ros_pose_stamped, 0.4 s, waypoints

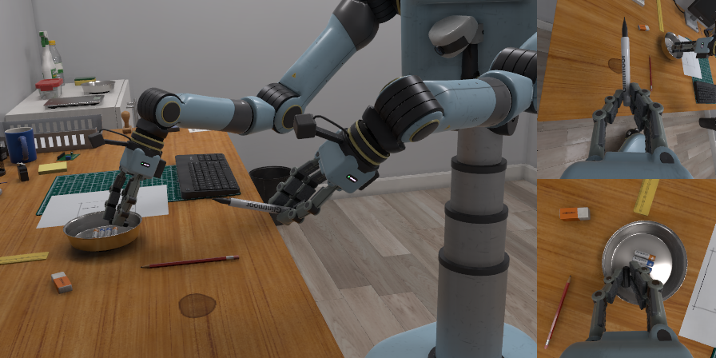R 661 -486 55, 44 -20 -88, -43 -90 -1, 11. L 705 -67 157, 20 -72 -66, -67 -60 45, 9. Camera 1383 397 463, -77 -56 -30, -57 82 -5
right_pose: {position: {x: 0.6609, y: -0.4863, z: 0.0550}, orientation: {x: 0.945, y: -0.214, z: 0.242, w: 0.051}}
right_gripper: {position: 0.0111}
left_pose: {position: {x: 0.7051, y: -0.0668, z: 0.1572}, orientation: {x: 0.863, y: -0.295, z: 0.232, w: 0.338}}
left_gripper: {position: 0.0090}

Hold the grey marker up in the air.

right_pose: {position: {x: 0.6612, y: -0.4867, z: 0.0376}, orientation: {x: 0.945, y: -0.213, z: 0.243, w: 0.051}}
right_gripper: {position: 0.0002}
left_pose: {position: {x: 0.7050, y: -0.0665, z: 0.1574}, orientation: {x: 0.863, y: -0.295, z: 0.232, w: 0.338}}
left_gripper: {position: 0.0002}
